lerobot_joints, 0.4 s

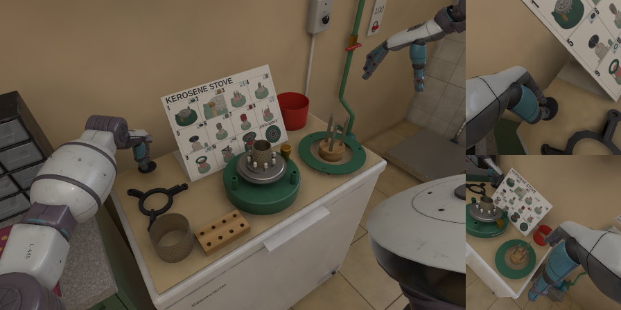R joints 37 104 31 111 110 -76 9, 595 -438 322, -1 0 -100, 94 34 -1, 119, tips 21 -14 152, 30 130 154, 6 130 155. L joints 134 49 -93 82 88 -57 10, 927 265 77, 0 0 -100, -91 42 0, 0, tips 21 -43 153, 24 -71 155, 8 -54 84. Torso joints 271. Camera 143 308 720, 68 -33 -66, -48 -88 -5
{"right_j1.pos": 37.0, "right_j2.pos": 104.1, "right_j3.pos": 30.7, "right_j4.pos": 110.9, "right_j5.pos": 110.1, "right_j6.pos": -76.4, "right_j7.pos": 9.4, "right_grip.pos": 100, "right_thumb_x.pos": 21.3, "right_thumb_y.pos": -13.6, "right_thumb_z.pos": 151.9, "right_index_x.pos": 29.9, "right_index_y.pos": 129.6, "right_index_z.pos": 153.6, "right_middle_x.pos": 5.7, "right_middle_y.pos": 130.3, "right_middle_z.pos": 154.5, "left_j1.pos": 134.0, "left_j2.pos": 48.5, "left_j3.pos": -92.9, "left_j4.pos": 82.1, "left_j5.pos": 88.0, "left_j6.pos": -56.6, "left_j7.pos": 10.4, "left_grip.pos": 0, "left_thumb_x.pos": 21.2, "left_thumb_y.pos": -42.6, "left_thumb_z.pos": 152.8, "left_index_x.pos": 24.5, "left_index_y.pos": -71.5, "left_index_z.pos": 154.9, "left_middle_x.pos": 8.3, "left_middle_y.pos": -54.4, "left_middle_z.pos": 84.3, "t1.pos": 271.5}

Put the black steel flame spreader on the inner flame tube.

{"right_j1.pos": 36.7, "right_j2.pos": 103.9, "right_j3.pos": 30.4, "right_j4.pos": 111.2, "right_j5.pos": 109.8, "right_j6.pos": -76.1, "right_j7.pos": 9.4, "right_grip.pos": 100, "right_thumb_x.pos": 21.2, "right_thumb_y.pos": -13.5, "right_thumb_z.pos": 151.9, "right_index_x.pos": 30.0, "right_index_y.pos": 129.5, "right_index_z.pos": 153.6, "right_middle_x.pos": 5.7, "right_middle_y.pos": 130.2, "right_middle_z.pos": 154.5, "left_j1.pos": 139.0, "left_j2.pos": 51.7, "left_j3.pos": -91.6, "left_j4.pos": 95.3, "left_j5.pos": 85.5, "left_j6.pos": -62.8, "left_j7.pos": 22.0, "left_grip.pos": 0, "left_thumb_x.pos": 22.5, "left_thumb_y.pos": -53.3, "left_thumb_z.pos": 149.6, "left_index_x.pos": 26.0, "left_index_y.pos": -60.4, "left_index_z.pos": 151.4, "left_middle_x.pos": 8.6, "left_middle_y.pos": -54.4, "left_middle_z.pos": 79.0, "t1.pos": 275.7}
